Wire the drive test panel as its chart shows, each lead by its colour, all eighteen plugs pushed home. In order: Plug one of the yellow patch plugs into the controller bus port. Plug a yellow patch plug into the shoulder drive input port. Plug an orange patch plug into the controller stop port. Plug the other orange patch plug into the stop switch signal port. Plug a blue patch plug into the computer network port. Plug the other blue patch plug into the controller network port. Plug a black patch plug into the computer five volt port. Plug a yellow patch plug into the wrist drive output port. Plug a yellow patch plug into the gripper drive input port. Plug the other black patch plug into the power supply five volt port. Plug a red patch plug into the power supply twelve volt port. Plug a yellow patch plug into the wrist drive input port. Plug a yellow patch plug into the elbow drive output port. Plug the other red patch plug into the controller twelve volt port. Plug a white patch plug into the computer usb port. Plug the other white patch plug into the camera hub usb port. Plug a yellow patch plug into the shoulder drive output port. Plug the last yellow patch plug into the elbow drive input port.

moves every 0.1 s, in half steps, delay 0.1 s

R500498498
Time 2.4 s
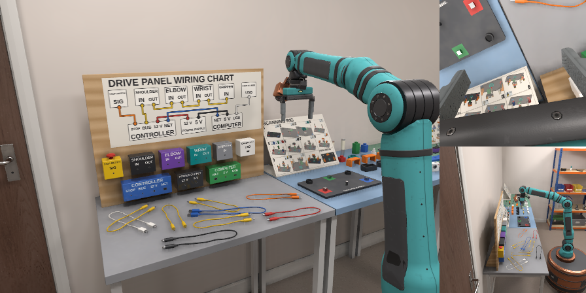C514 R576551551500600500402500478110

R490500490504500501500
R476504478510498502500
R449510455521496505500
R421518434533494508500
R398524415543492511500
R385526405547492512500
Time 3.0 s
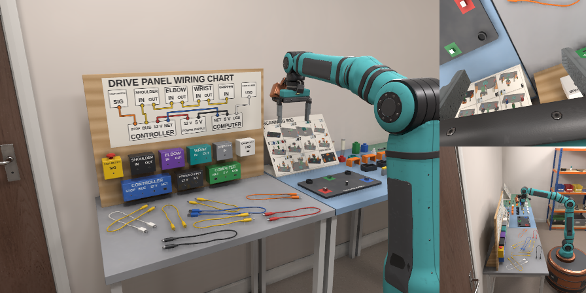C514 R570553546498600509403500476110

R380528400548492515500
R377528400550492516500
R378528398550490517500
R376526396550490517500
R376526396550490518500
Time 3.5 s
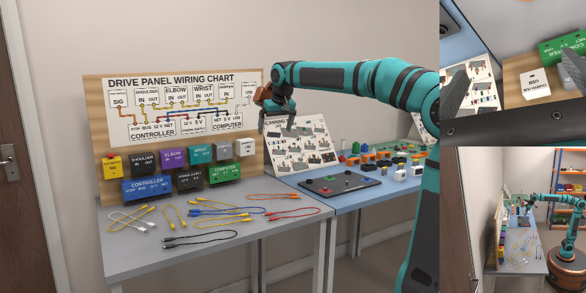C514 R546558528489591539404501471110

R375526395550490519500
R376524395550490519500
R376524393548490520500
R376522393548490521500
R373522392546490521500
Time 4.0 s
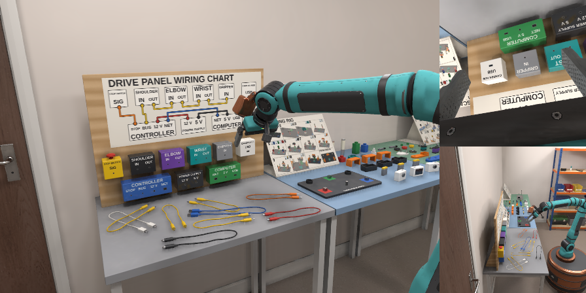C514 R522564508477571567406501466110

R376520392547488521500
R379520394545488521500
R394518407540490518500
R415514425531492516500
R443506450521494511500
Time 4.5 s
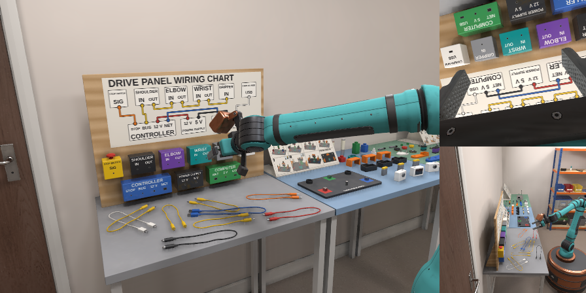C514 R498568487465544583408501461110

R470502473
hold
hold
hold
hold
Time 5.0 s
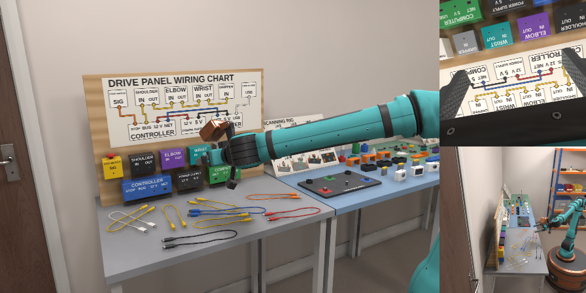C514 R491570481461534585409500458110

hold
hold
R503496498
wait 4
E490491
E465470
E432442
E404419
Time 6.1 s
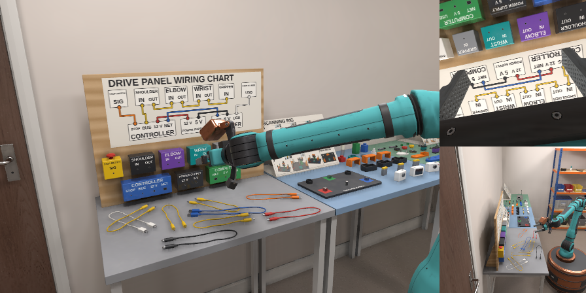C514 R491569481461534585409500458110

E393410
E404419
E434445
hold
hold
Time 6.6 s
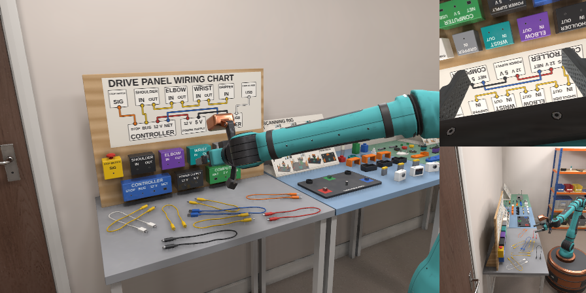C514 R491569481461534585409500458110

hold
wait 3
E500501
E500516
E500544
E500576
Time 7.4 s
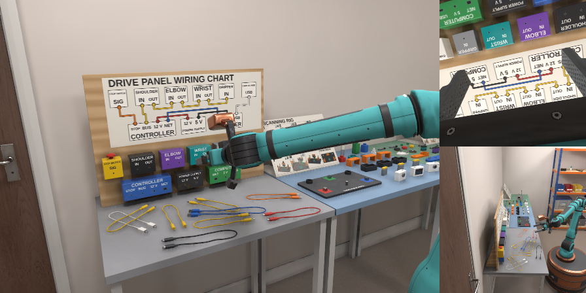C514 R491569481461534585409500458110

E500597
E500598
E500577
hold
hold
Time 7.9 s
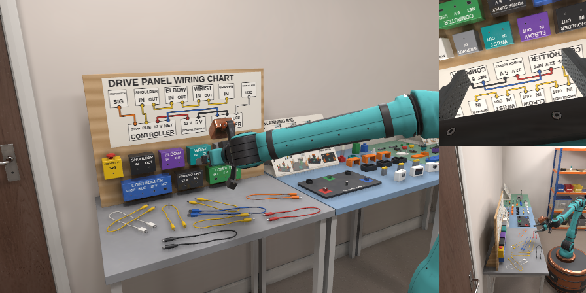C514 R491569481461534585409500458110

hold
hold
hold
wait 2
R486504507498506499460
R468510518495514498460
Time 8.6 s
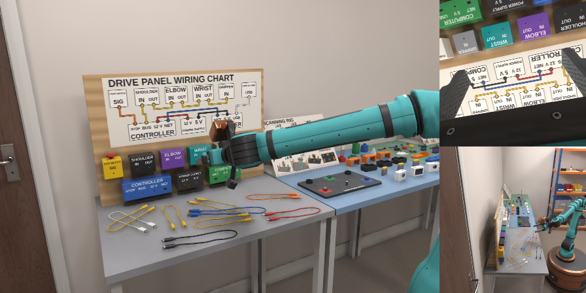C514 R491569481461534585409500458109

R436520535491524496460
R412528547489534495460
R397534555487540495462
R392538557484542497500
R392540555484542498500
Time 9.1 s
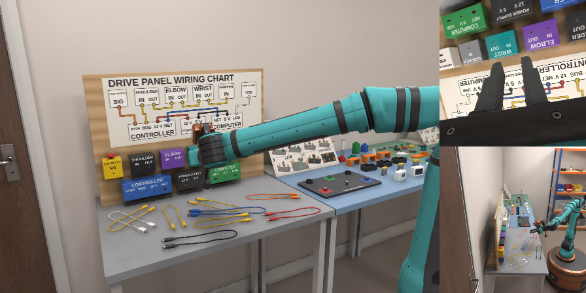C514 R477574490479541589403500477022

R394544555484542499500
R394548557484542498500
R394552557484542499500
R396554555486540500500
R395556553486540502500
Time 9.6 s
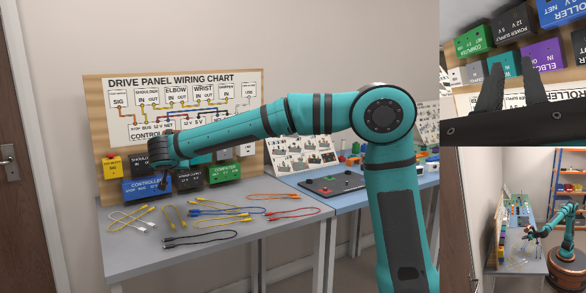C514 R455584501505552585400500505022

R398558551486540503500
R398562550486540504500
R400566550487540505500
R399568549487538505500
R402572548487536506500
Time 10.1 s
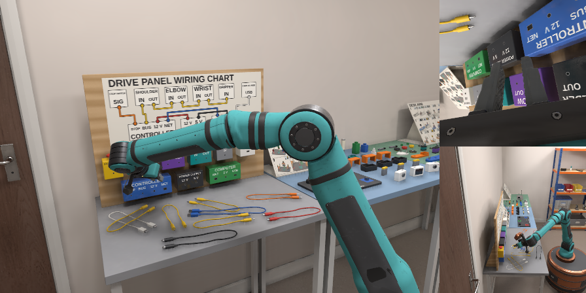C514 R434597511526560575405500533022

R408574545487534505500
R428580536491528504500
R450582525493520504500
R473576513
R489562504
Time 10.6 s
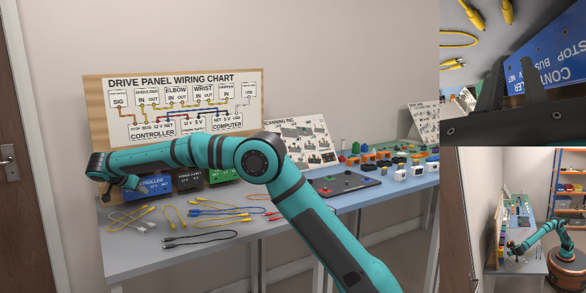C514 R418613519538567564414501551022

R496540500
hold
R502506499
hold
hold
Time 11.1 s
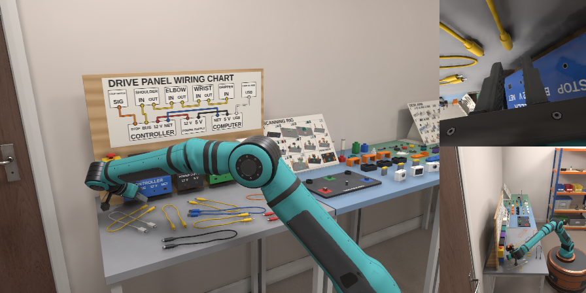C514 R417620520539567563414500552022

hold
hold
hold
R502494499
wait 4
R503512498494504506500
R505526497487506510500
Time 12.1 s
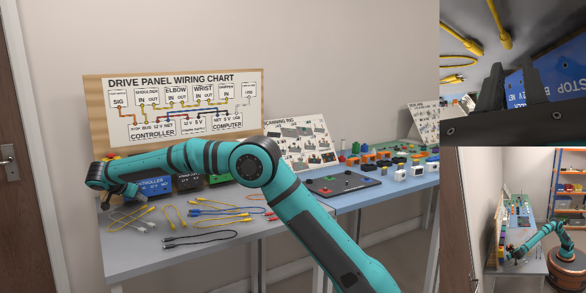C514 R417620520539567563414500552022

R505538497487506510500
R506538499492504505500
R503526498
R502514499
hold
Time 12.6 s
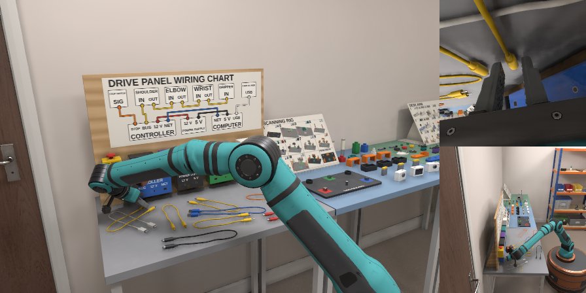C514 R417627520538572558416500554022

hold
R502496499500500500478
hold
hold
hold
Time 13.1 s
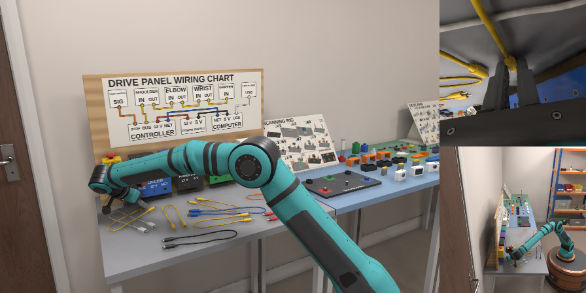C514 R417627520538572558416500554011

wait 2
R503476498
R503452498500498500500
R506422494500484500500
R510406489503468501500
R514414482504446500500
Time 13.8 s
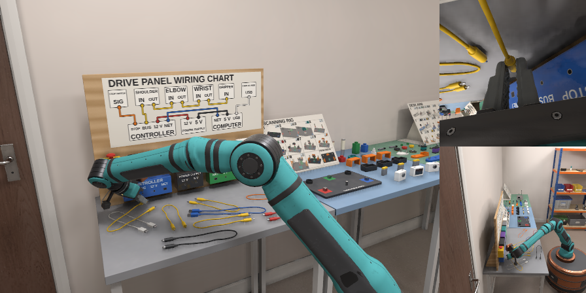C514 R418620519536572559414500551010

R519432476504430500500
R520458471506420499500
R519474470506416500500
R519488467506414501500
R516496468506416501500
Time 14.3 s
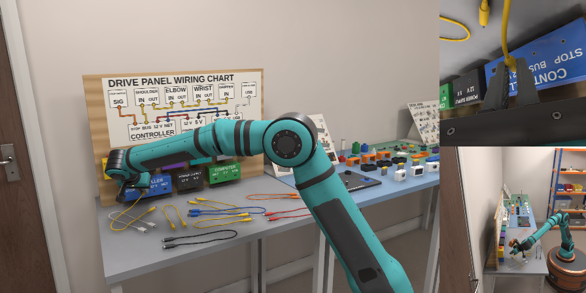C514 R421610515504570572400500506010

R510510482504424502500
R500520502504436502500
R488528526502456502500
R481530540501474503500
R479526548
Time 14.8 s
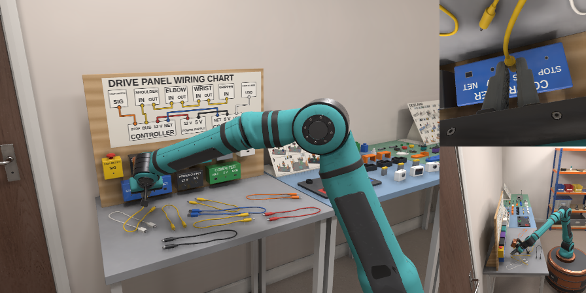C514 R421613514472568568408500461010

R481522544
R488514532500498500500
hold
hold
hold
